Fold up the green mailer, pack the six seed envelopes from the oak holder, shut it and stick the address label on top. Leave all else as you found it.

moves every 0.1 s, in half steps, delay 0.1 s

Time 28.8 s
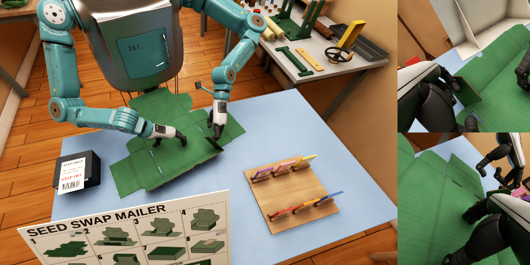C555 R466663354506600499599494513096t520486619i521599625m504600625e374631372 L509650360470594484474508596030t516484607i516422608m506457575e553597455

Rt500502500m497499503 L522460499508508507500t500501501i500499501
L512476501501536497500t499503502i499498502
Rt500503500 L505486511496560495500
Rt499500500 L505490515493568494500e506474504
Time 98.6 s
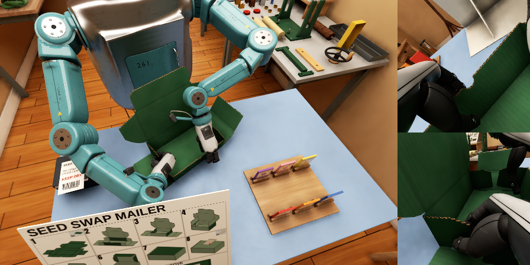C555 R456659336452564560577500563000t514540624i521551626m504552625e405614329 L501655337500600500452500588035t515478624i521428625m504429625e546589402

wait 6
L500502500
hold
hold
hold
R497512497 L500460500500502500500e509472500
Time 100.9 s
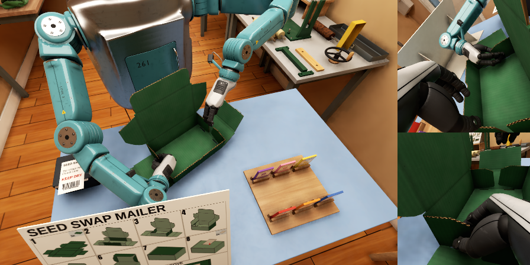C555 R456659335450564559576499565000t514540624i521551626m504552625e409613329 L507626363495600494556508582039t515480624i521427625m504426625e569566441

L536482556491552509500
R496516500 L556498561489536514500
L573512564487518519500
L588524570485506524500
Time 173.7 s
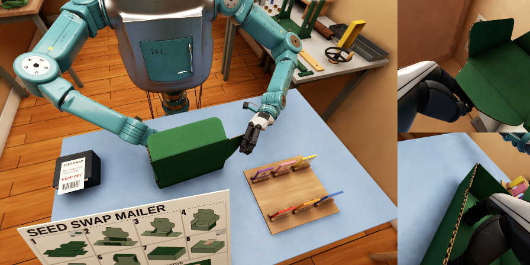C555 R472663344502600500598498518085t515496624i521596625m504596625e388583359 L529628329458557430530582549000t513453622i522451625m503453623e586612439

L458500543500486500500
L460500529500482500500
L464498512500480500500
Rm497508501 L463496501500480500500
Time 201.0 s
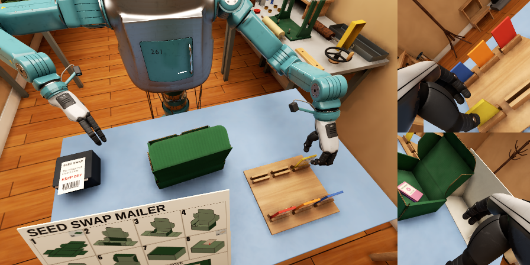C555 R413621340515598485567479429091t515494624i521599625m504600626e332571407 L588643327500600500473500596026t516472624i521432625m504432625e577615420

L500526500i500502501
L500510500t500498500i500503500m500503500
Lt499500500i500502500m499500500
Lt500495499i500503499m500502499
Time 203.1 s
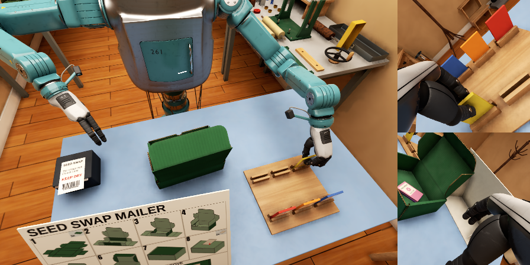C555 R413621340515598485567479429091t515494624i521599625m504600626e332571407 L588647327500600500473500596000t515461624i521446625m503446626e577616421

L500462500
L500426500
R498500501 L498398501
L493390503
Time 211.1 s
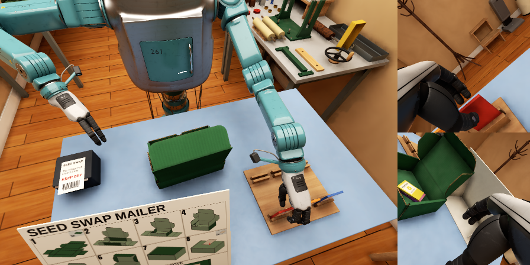C555 R413621340515598485567479429091t515494624i521599625m504600626e332571408 L558646285506598480473521594023t516470623i521433625m504432625e547610390

Lt499499501i500502501
Lt500498500i500503500m500503500
L500500500t500496500i500504500m500505500
Lt500496500i500505500
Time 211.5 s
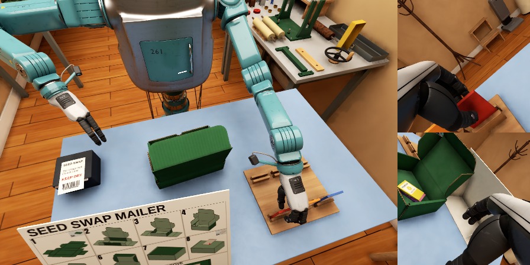C555 R413621340515598485567479429091t515494624i521599625m504600626e332571408 L558647285506598480473521594018t515469624i521436625m504437625e547611390

Lt500496500i500504500m500505500
Lt500496500i500504500m500505500
Lt500496500i500505500m500505500
Lt500496500m500505500
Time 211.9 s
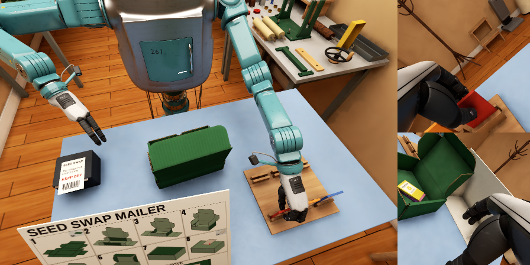C555 R413621340515598485567479429091t515494624i521599625m504600626e332571408 L558647285506598480473521594007t515464624i521441625m504444625e547611390

Lt500496500i500505500m500505500
Lt500501500i500505500m501500500
Li500505500
Lt500493498i499503499m500503499
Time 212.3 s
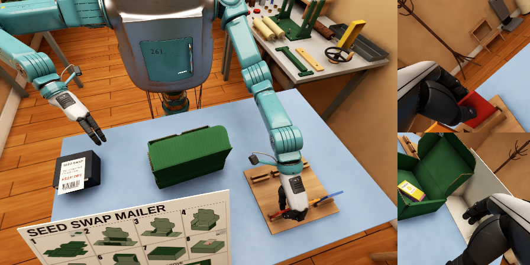C555 R413621340515598485567479429091t515494624i521599625m504600626e332571408 L558647285506598480473521594005t515465625i521446626m504445626e547611390

Lt501484495i499506497m500506498
Lt502477492i499510495m500508497
Li499512494
Lm501508496
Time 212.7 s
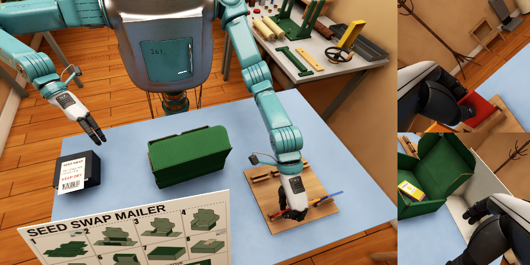C555 R413621340515598485567479429091t515494624i521599625m504600626e332571408 L558647285506598480473521594001t515462624i521446625m504446626e547611390

hold
L500494500
L500460500
L500422500
L499392503
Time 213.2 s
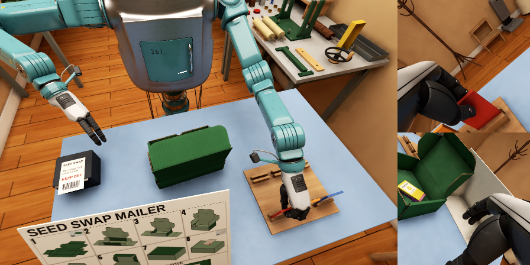C555 R413621340515598485568479429091t515494624i521599625m504600626e332571408 L558639285506598480473521594001t515462624i521446625m505446626e548609390

L497388508501502502500
L489408534500510500500
L479438566500518500500
L470472599498524501500e551554560
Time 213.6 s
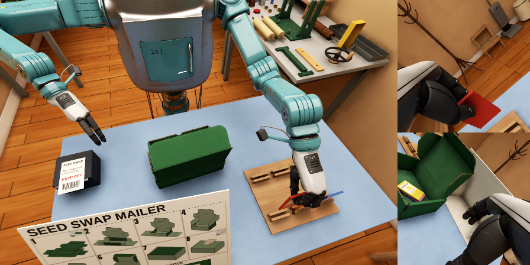C555 R413621340515598485567479429091t515494624i521599625m504600626e332571408 L555620292505598479480522595001t515462624i520446625m505446626e553608392

L465492617498530501500
L460502625500534500500
L458502626501534502500
L458504626501534502500
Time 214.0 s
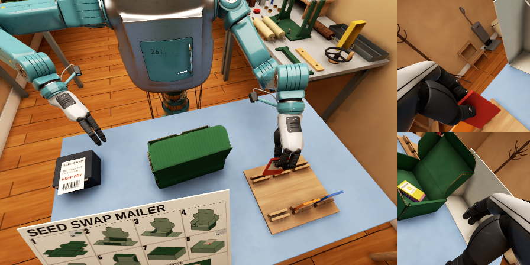C555 R413621340515598485568479429091t515494624i521599625m504600626e332571408 L547618318500597476501524597001t515462624i520446625m505446626e564620409

L458504626501534502500
L453504620501534502500
L442504609499538503500
L420506591499542503500
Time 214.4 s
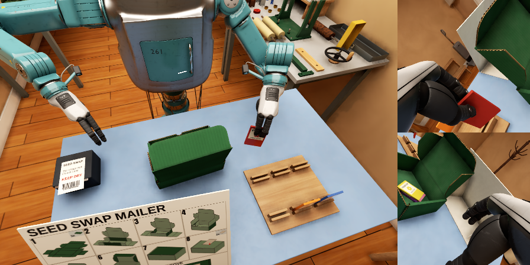C555 R413621340515598485567479429091t515494624i521599625m504600626e332571408 L537618343493597475526526593001t515462624i520446625m505446626e570626426

L401508568499546503500
L387508546497546503500t502481492i500511495m500509495
L381510527492540506500e459528488
L383514498485526511500e441538485
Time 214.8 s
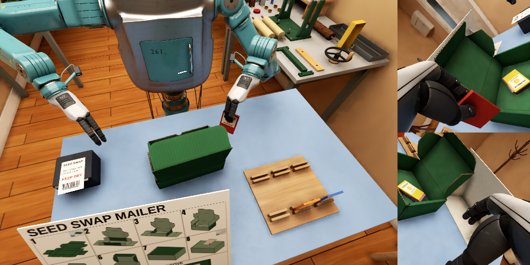C555 R413621340515598485567479429091t515494624i521599625m504600626e332571408 L514620354484595475553530580000t516462624i521446625m505446625e566630427

L384518471479514516500e427544489
L390522455475506518500e420546497
L400530453476500520500
L421550456480500518500
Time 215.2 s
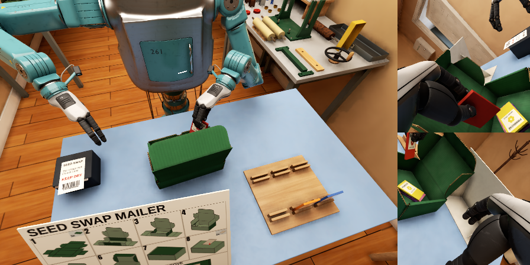C555 R413621340514598485567479429091t515494624i521599625m504600626e332571408 L490624346471588461553548570000t516462624i522446625m505447625e550639426

L443570462481500515500
L466584467483498512500
L479584472486498508500
L487572480
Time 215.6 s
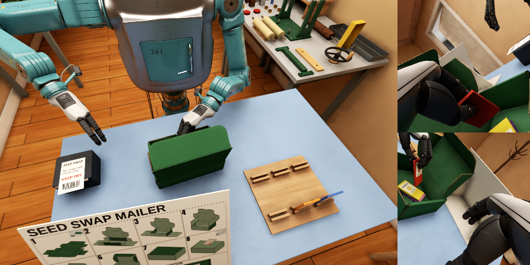C555 R413621340515598485568479429091t515494624i521599625m504600626e332571408 L481640338464580452548560564000t516462624i522446625m505447625e543644434

L492554486t501485495i499508497m500506497
L497532493507500497500t500495498i500503499m500502499
L499518498515500489500t500501500i500499500m500499500
L500510500519500485500t500501500i500499500
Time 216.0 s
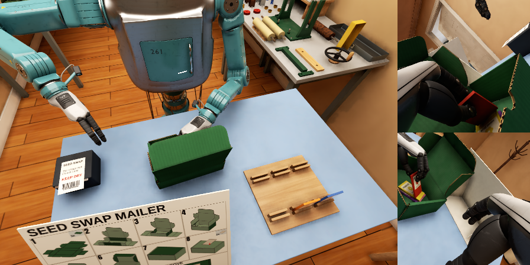C555 R413621340515598485567479429091t515494624i521599625m504600626e332571408 L479648337466583455550556566003t516464625i522446625m505446625e541644433

L500510500520500487500t500501500i500498500m500498500
L500516500521500484500t500501500i500497500m500497500
L500524500523500483500m500498500
L502526499523500483500t500506499i500492500m500491500
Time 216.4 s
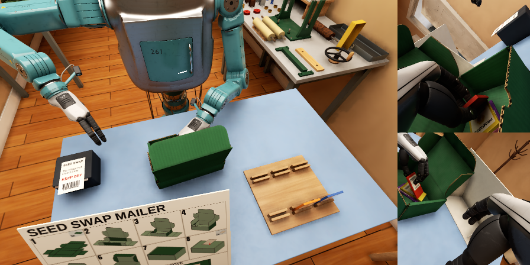C555 R413621340515598485567479429091t515494624i521599625m504600626e332571408 L480651337476592468555540573011t516467625i522442625m505442626e540643427

L503528501523500483500t500512499i500485500m500485499
L505522506519500485500t499511498i499484499m499486498e502490475
L510512513517498488500t499508498i498487499m499489499e508490483
L514506518513498490500t500502499i499497500m499498500
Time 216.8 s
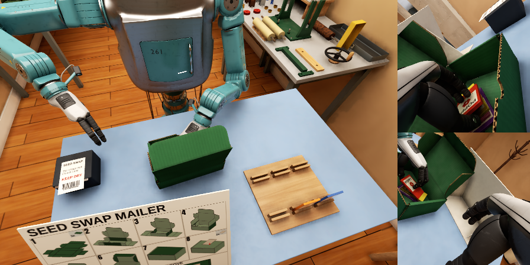C555 R413621340515598485567479429091t515494624i521599625m504600626e332571408 L481656339486597482558523578039t515480624i521426624m504426624e540641422

L512504517513500490500t500498501i500503501m500503501
L507502510t500496501i501505501m500505501
Lt500497501
Li500502500
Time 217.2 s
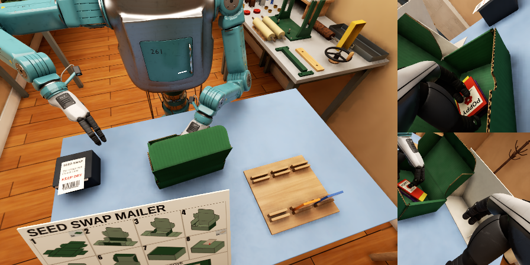C555 R413621340515598485567479429091t515494624i521599625m504600626e332571408 L483656342491599487559516579033t515477624i521429625m504429625e540640421

hold
L501492502
L504448505
L511402510
L526388519498500501500
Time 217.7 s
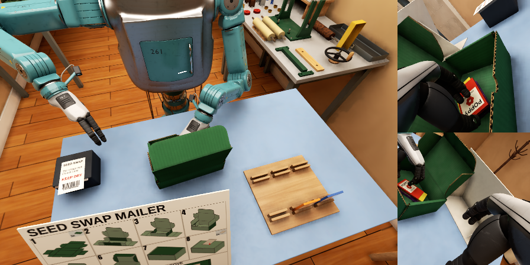C555 R413621340515598485568479429091t515494624i521599625m504600626e332571408 L484649342491599487559516579033t515477624i521430625m504430625e541638417

L545400528497500503500
L572420538495500504500
L593436546493500508500
L604448546493498508500
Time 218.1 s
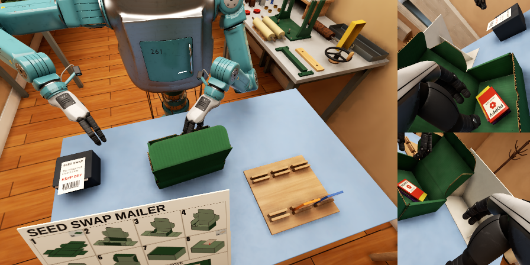C555 R413621340515598485567479429091t515494624i521599625m504600626e332571408 L496629349488598483558520579033t515477624i521430625m504430625e552634418

L607454538492494506500e565490552
L612466515495484504500e553488544
L616478494501472502500e543486533
L617488474502462499500e533484520
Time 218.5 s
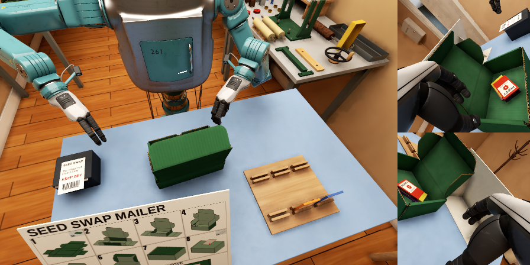C555 R413621340515598485567479429091t515494624i521599625m504600626e332571408 L519620354486596477551527582033t515477624i521430625m504430625e564632427

L615494459504458498500
L605498442504460498500
L594498425502462499500
L582498409502466499500
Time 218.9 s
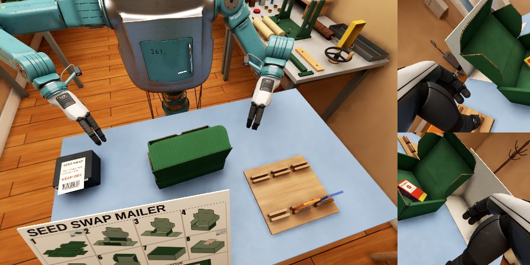C555 R413621340515598485567479429091t515494624i521599625m504600626e332571408 L542619344492597476525525594033t515477624i521430625m504430625e568628425

L572498397502468499500
L565500392501468497500
L565500390501468497500
L565500390501468497500
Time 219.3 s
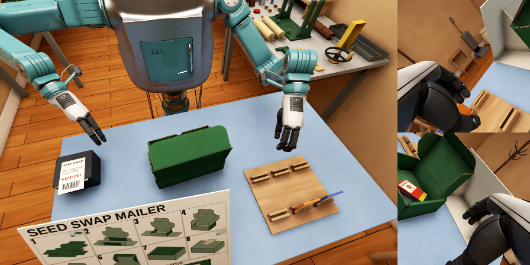C555 R413621340514598485567479429091t515494624i521599625m504600626e332571408 L558619323498597478502522597033t515477624i521430625m504430625e566620411

L565502390501470497500
L562504393501472497500
L557510402499472498500
L543528424499478498500
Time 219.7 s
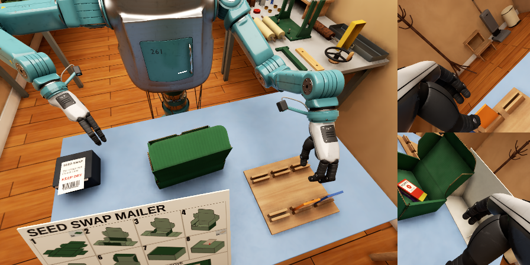C555 R413621340514598485567479429091t515494624i521599625m504600626e332571408 L572619300503598480481520596033t515477624i521430625m504430625e560607395

L527550448498486496500
L513572475
L502580490
L499556498
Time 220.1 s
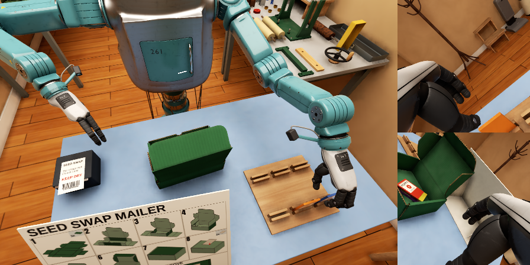C555 R413621340514598485568479429091t515494624i521599625m504600626e332571408 L577631291505598481473520594033t515477624i521430625m504430625e556607393

L500522500
hold
L500500500
L500504500t500498500i500502500m500503500
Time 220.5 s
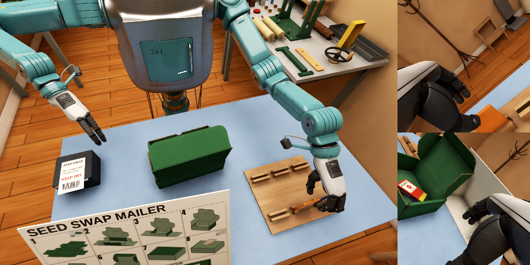C555 R413621340515598485567479429091t515494624i521599625m504600626e332571408 L577636291506598480473521594033t515477624i521430625m504430625e556608393

L500528500t500497500m500501500
L500552500t500492498i500505499m500502499
L500558500t500496500i500504500m500504500
L499544498t500497500i500504500
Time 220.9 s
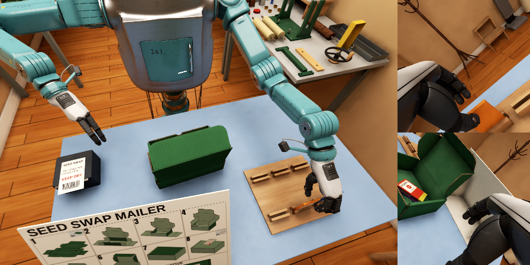C555 R413621340515598485567479429091t515494624i521599625m504600626e332571408 L577643291506598480473521594025t515472624i521433625m504432625e555610394

L499526498t500499501i500503501m500504501
Li500501500m500501500
Lt500494499i500504499m500502499
Lt500499500i500502500m500503500
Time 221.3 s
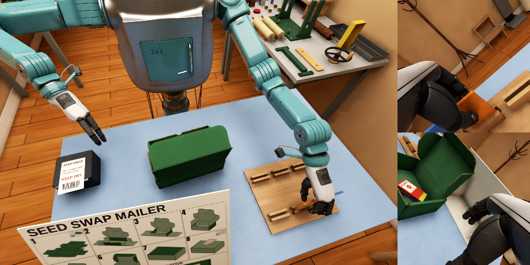C555 R413621340515598485567479429091t515494624i521599625m504600626e332571408 L577647291506598480474521594020t515470624i521436625m504436625e554611394

Lt500496500i500504500m500504500
Lm500504501
Lt500496500i500504500m500505500
Lt500496500i500504500m500505500
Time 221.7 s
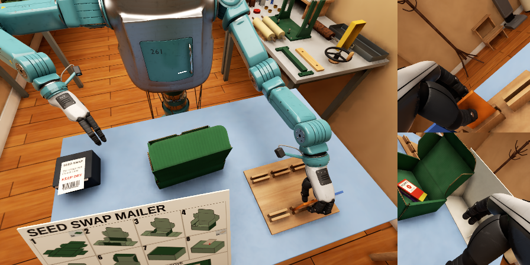C555 R413621340515598485567479429091t515494624i521599625m504600626e332571408 L577647291506598480473521594011t516466624i521440625m504440626e554611394

Lt500496500i500504500m500506500
Lt500496500i500505500m500505500
Lt499501500i500505500m500501500
Lt500499500i500502500m500502499
